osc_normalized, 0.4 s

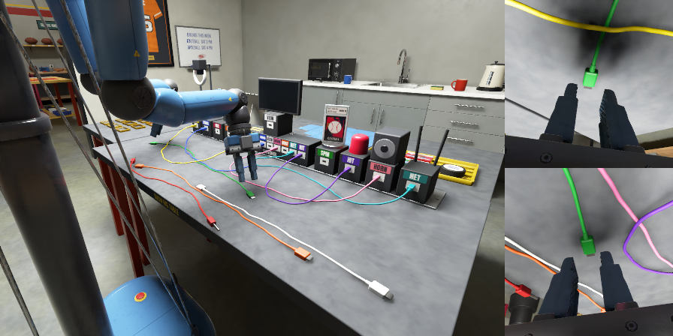R 330 -263 57, -16 -39 -91, 92 -38 0, 27. L 375 401 57, -26 33 -91, -79 -62 0, 27. Base. Camera -150 -762 377, 65 65 -39, 70 -71 -1

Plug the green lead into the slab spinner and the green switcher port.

[-0.012, -0.024, -0.048, 0.000, 0.000, 0.000, 0.42, -0.020, 0.023, -0.050, 0.011, 0.009, 0.000, 0.42, 0.000, 0.000, 0.000]
